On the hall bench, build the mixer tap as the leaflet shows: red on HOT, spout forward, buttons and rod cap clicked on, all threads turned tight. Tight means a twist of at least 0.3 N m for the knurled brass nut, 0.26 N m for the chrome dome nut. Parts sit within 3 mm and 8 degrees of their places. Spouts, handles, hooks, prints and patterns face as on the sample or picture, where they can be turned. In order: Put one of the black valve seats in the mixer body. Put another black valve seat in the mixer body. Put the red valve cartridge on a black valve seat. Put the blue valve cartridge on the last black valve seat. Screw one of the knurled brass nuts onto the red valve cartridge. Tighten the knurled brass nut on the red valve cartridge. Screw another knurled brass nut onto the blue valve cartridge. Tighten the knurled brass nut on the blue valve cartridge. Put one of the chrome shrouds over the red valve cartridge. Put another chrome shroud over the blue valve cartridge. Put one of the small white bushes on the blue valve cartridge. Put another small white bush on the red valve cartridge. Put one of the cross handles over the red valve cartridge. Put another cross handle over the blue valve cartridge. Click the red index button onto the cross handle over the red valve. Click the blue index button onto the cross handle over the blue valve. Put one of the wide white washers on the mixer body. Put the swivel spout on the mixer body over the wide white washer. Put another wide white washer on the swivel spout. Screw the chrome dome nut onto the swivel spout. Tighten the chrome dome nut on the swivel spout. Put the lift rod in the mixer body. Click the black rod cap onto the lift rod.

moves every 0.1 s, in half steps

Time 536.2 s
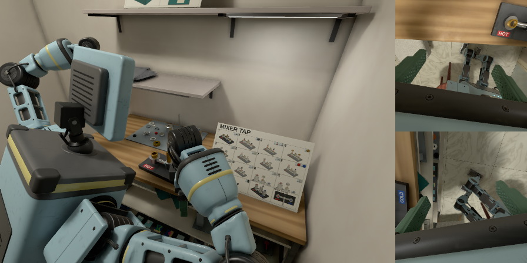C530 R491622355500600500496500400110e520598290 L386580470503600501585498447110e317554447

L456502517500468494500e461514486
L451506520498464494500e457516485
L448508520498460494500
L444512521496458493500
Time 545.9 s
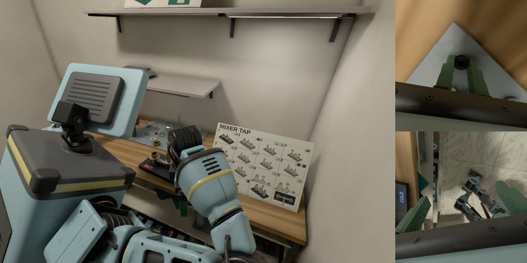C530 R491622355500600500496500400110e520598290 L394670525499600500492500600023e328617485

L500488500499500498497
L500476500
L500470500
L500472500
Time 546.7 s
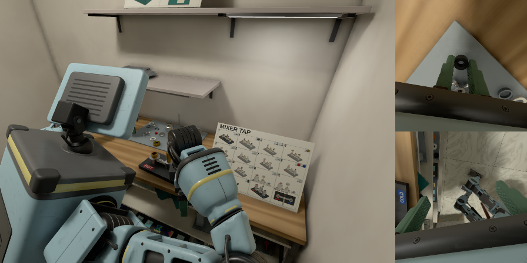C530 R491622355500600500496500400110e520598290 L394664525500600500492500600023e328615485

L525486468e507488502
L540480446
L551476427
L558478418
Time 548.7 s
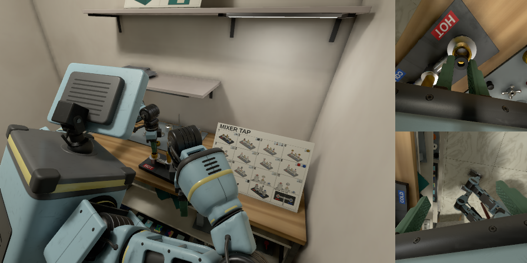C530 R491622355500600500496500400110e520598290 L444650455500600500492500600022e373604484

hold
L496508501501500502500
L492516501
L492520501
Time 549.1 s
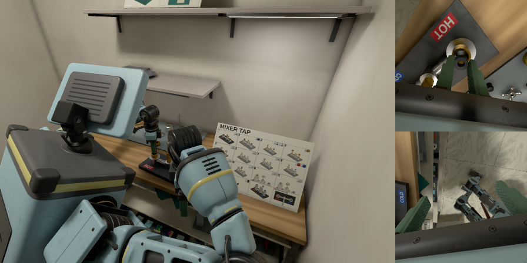C530 R491622355500600500496500400110e520598290 L443652455500600500492500600022e372605484

L496516501
L500510500
hold
hold
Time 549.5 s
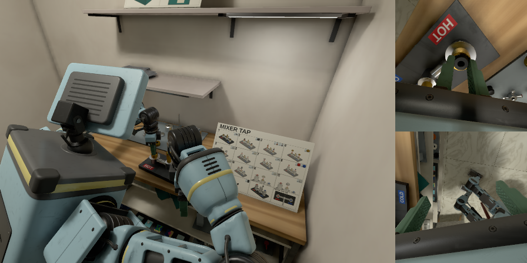C530 R491622355500600500496500400110e520598290 L443654455500600501492499600022e372606485

L500502500500500500514
hold
hold
hold
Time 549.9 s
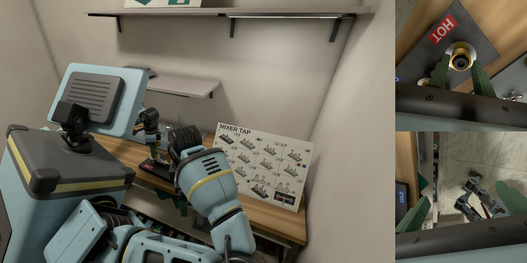C530 R491622355500600500496500400110e520598290 L443654455500600501492499600036e372606485

L499492503
L498480505500502500500
L488474515500510500500
L475474532500522500500
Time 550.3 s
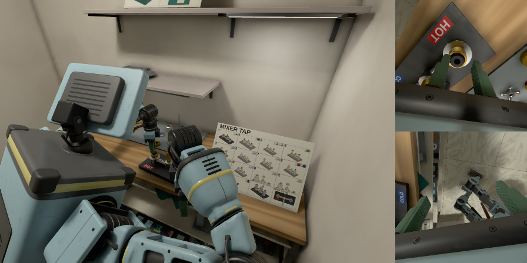C530 R491622355500600500496500400110e520598290 L441650457500600501498499600036e371605485

L464480549500530500500
L456488557500534500500
L453498561500538500500e439502508
L453504561500538500500
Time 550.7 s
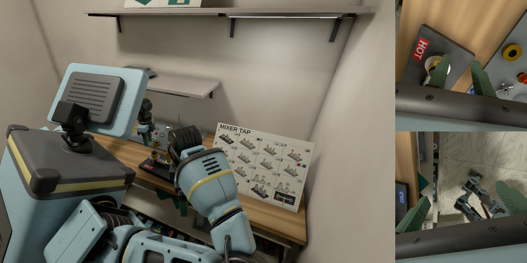C530 R491622355500600500496500400110e520598290 L432648470500600500524500597036e359605487

L453508561500538500500
L453512561502538499500
L454514563502538499500
L453514561501538502500
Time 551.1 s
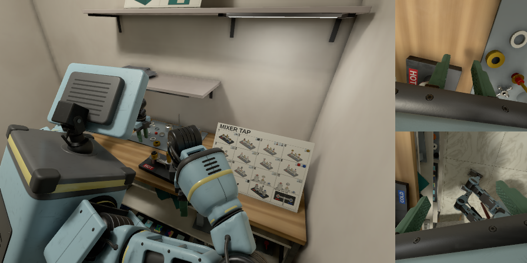C530 R491622355500600500496500400110e520598290 L422651483500600501550499587036e347608488

L453514561501538502500
L453514561500538500500
L451512561500538500500
L451514559502538499500e455502492
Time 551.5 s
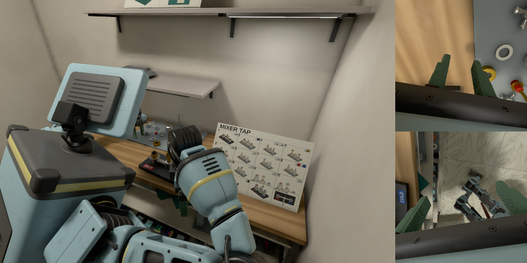C530 R491622355500600500496500400110e520598290 L412654496500600501572500569036e337612487

L453514559502538499500
L453512561500538500500
L453514561500538500500
L453512561502538499500
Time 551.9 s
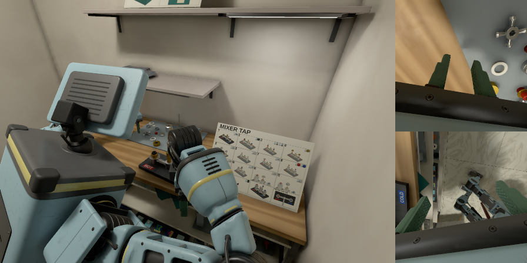C530 R491622355500600500496500400110e520598290 L401656509501600501589499546036e329613485

L453512559503538501500
L453512559501538502500
L453512559500538500500
L453512561500538500500
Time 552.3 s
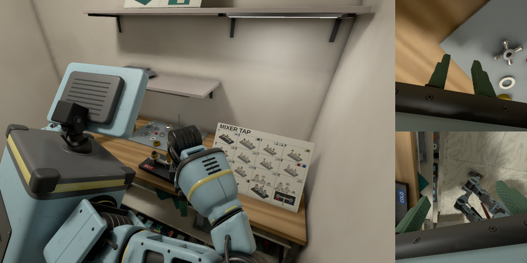C530 R491622355500600500496500400110e520598290 L391659522501600501598499520036e324614484

L456512556500534500500
L463510545502528499500
L476506529503520501500
L491502511
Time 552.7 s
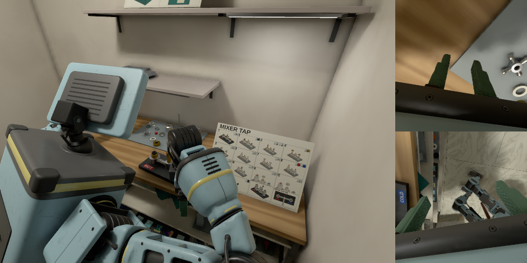C530 R491622355500600500496500400110e520598290 L384661530500600501600500502036e322615483

hold
hold
hold
B502499495
B508496482
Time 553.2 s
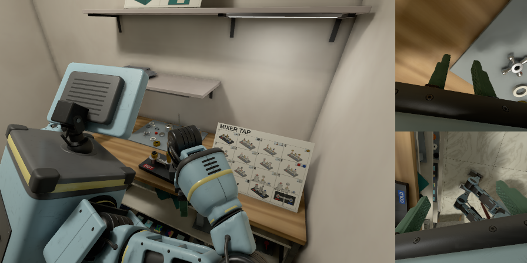C530 R491622354500600500496500400110e520598289 L385661530500600501600500501036e323615484

B517493464
B524489448
L505502502 B528487440
B528487440
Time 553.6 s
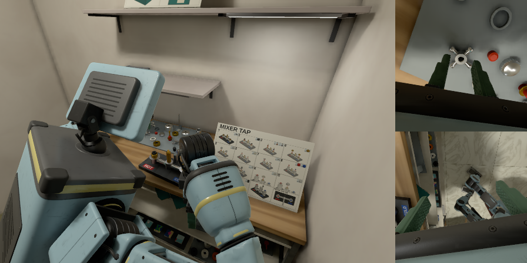C530 R500622344500600500482500402110e520598275 L420661532500600501599500488036e352615495

B524489447
B517492460
B509496478
hold
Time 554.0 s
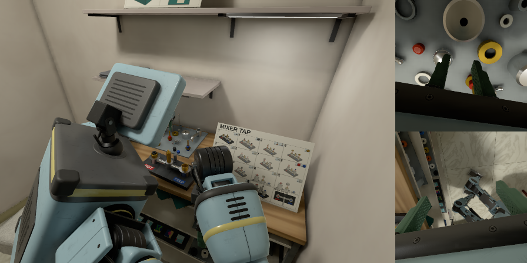C530 R507623333500600500470500405110e518598262 L451661530500600501597500475036e378615501

hold
L497500499499500498500
L502500499
hold
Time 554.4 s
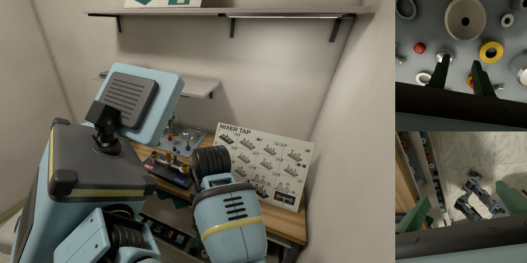C530 R506622333500600500470500404110e517598263 L449661530501600501597500476036e377615501

hold
hold
L499488513503504498500
L500476529508506497500
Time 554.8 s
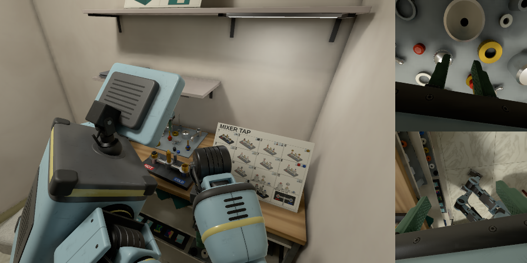C530 R507622333500600500470500404110e517598262 L450660531501600502597499474036e378615501

L504472553511510495500
L510478571514514493500
L515490589519516492500
L517500595520518494500
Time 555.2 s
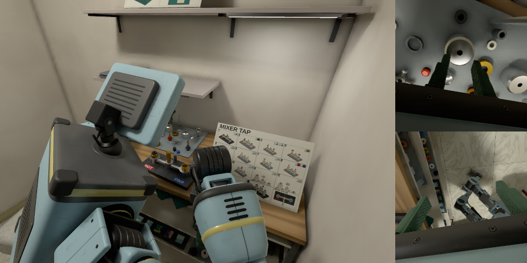C530 R507622333500600500470500404110e517598263 L452655545507599511594498465036e381614501

L512510579518518495500
L508522558515516497500
L502530538512514497500
L499532520511512498500
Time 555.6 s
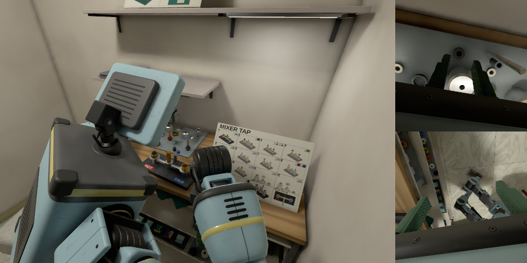C530 R507622333500600500470500404110e517598262 L454659559512597521589499454036e385615501

L497522509
hold
hold
hold
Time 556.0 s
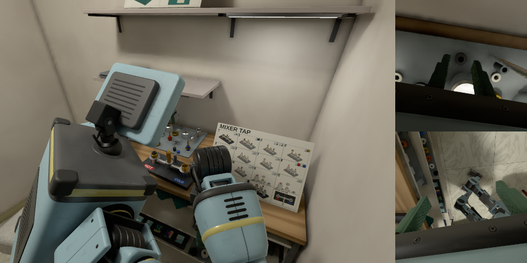C530 R507622333500600500470500404110e517598263 L453662560512596523587500451036e384616501

L502508499500508500500
L503516501502516499500
L503524501500514500500
L500528500
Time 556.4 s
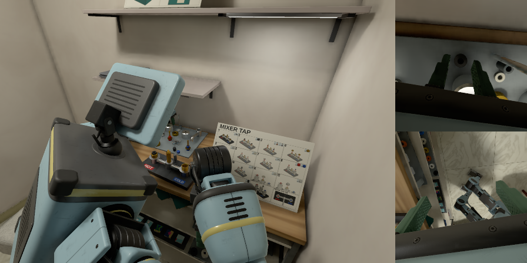C530 R507622333500600500470500404110e517598263 L454666560514596522583500444036e384618501

L500528500
L500524500
L500514500
hold
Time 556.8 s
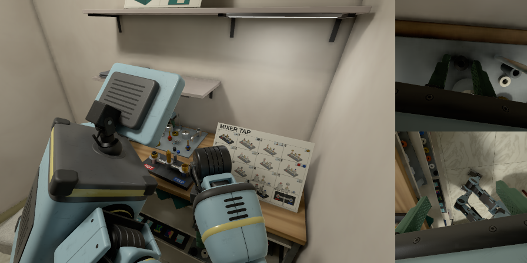C530 R507622333500600500470500404110e517598262 L454670560514597522583500444036e384619501

L500500500
L500500500500500500484
hold
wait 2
L500498500
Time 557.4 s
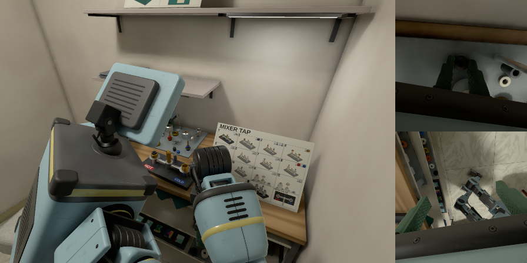C530 R507622333500600500470500404110e517598263 L454670560514597522583500444023e384619501

L500488500502500499496
L500478500
L500472500500500500500
L500472500
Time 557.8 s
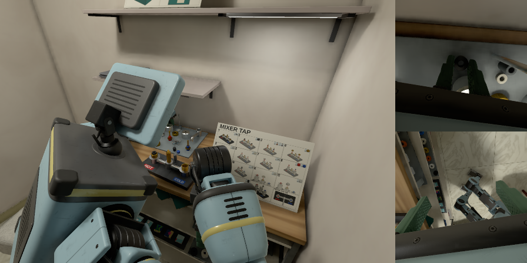C530 R507622333500600500470500404110e517598263 L453666560515596523583500444023e383618501

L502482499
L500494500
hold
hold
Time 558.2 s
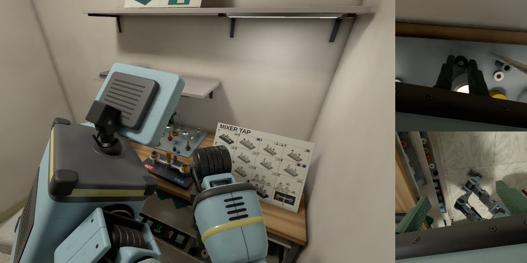C530 R507622333500600500470500404110e517598263 L454664560515596522583500444023e384617501

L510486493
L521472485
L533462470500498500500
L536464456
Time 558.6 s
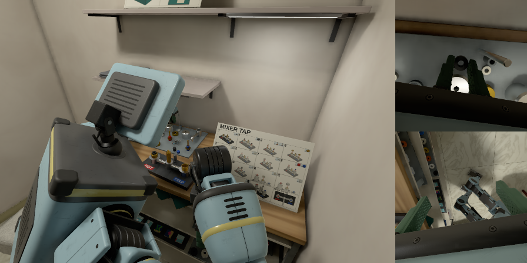C530 R507622333500600500470500404110e517598263 L459658555515596523584500445023e386616501

L534472443e506484501
L529484432e496486501
L523494417498498501500
L521504403
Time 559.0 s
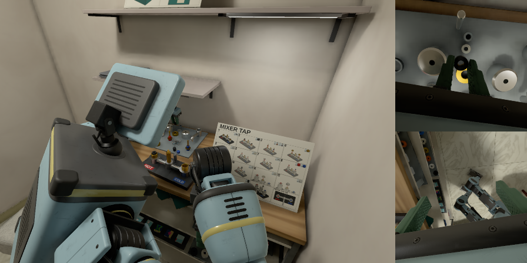C530 R507622333500600500470500404110e518598263 L464655539514596523584501446023e385614501

L521508399
L518512396
L516510395498498501500
L516508395
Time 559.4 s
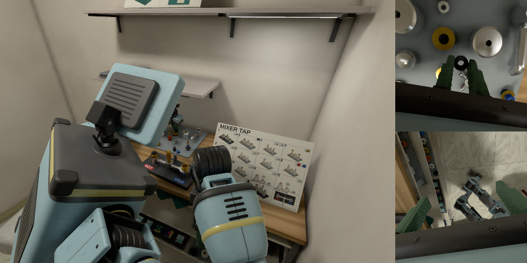C530 R507622333500600500470500404110e518598263 L468657517513596523585501447023e384615501

L517502394497498499500
L518496396
L518490396498498501500e535486498
L520486394
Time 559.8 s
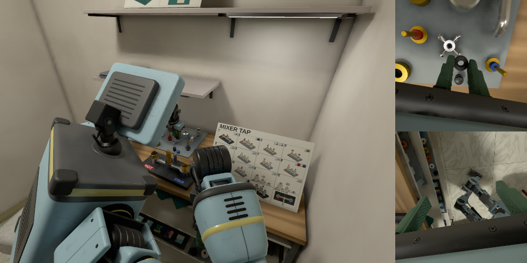C530 R507622333500600500470500404110e517597262 L472655494513597522585500448023e389614501

L521482396500498500500
L521480399
L522474400
L522474398498498501500
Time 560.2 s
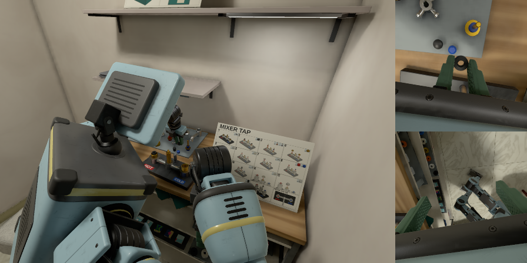C530 R507622333500600500470500404110e517597262 L476651472513596523586500449023e402611499

L522476398e575476478
Re500502500 L522478398498498501500e573460472
L522482398e571454466
L525490398499498498500e577464457
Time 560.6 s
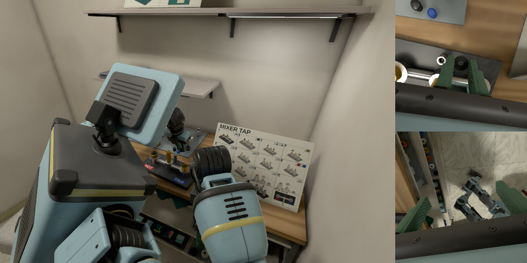C530 R507622333500600500470500404110e517598262 L481646450512597522587500450023e418603493

L524502401
L523512409498498501500
L518516430498498501500
L512518451
